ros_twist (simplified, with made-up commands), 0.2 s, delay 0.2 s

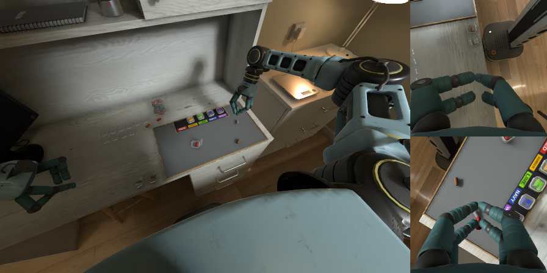R 469 -332 98, -23 31 -92, 85 53 -3, 0, tips 19 -7 130, 19 6 130, -19 8 130, -19 -9 130. L 347 294 164, -7 -41 -91, -98 18 0, 0, tips 1 0 132, 19 -13 105, -19 -13 106, -19 12 105. Base. Head -22 57. Camera 117 -26 563, 50 -20 -84, -37 -93 0

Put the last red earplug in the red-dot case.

right_twist: {linear: {x: -0.081, y: 0.252, z: 0.002}, angular: {x: -0.12, y: 0.15, z: 0.46}}
right_gripper: {position: 0.003}
right_thumb: {thumb_x: 0.000, thumb_y: 0.000, thumb_z: 0.000}
right_index: {index_x: 0.000, index_y: 0.000, index_z: 0.000}
right_middle: {middle_x: 0.000, middle_y: 0.006, middle_z: 0.003}
right_ring: {ring_x: 0.000, ring_y: 0.000, ring_z: 0.000}
left_twist: {linear: {x: 0.000, y: 0.002, z: -0.001}, angular: {x: 0.00, y: 0.00, z: 0.00}}
left_gripper: {position: 0.000}
left_thumb: {thumb_x: 0.000, thumb_y: 0.000, thumb_z: 0.000}
left_index: {index_x: 0.000, index_y: 0.000, index_z: 0.000}
left_middle: {middle_x: 0.000, middle_y: 0.000, middle_z: 0.000}
left_ring: {ring_x: 0.000, ring_y: 0.000, ring_z: 0.000}
cmd_vel: {linear: {x: 0.000, y: 0.000}, angular: {z: 0.00}}
head: {pan: 0.00, tilt: 0.00}
